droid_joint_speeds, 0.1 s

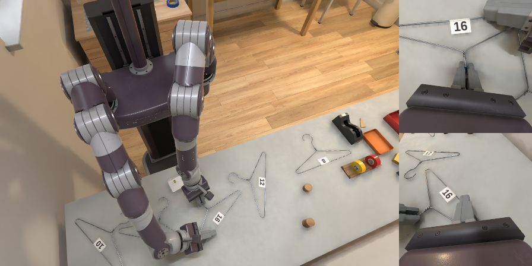R joints -3 91 21 36 79 56 39, 558 15 820, 14 82 -56, 99 -16 0, 0. L joints -31 43 63 63 -114 15 -27, 431 26 820, 37 5 -93, 16 -99 1, 9. Torso joints 823. Base. Camera 623 -57 1739, -46 20 -86, 41 91 -1

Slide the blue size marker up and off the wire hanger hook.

[0.00, -0.03, 0.02, 0.02, 0.02, -0.01, -0.03, 1.00, 0.15, -0.39, 0.72, -0.42, -0.89, -0.18, 0.06, 0.91, 0.000, 0.000, 0.000, 0.00]
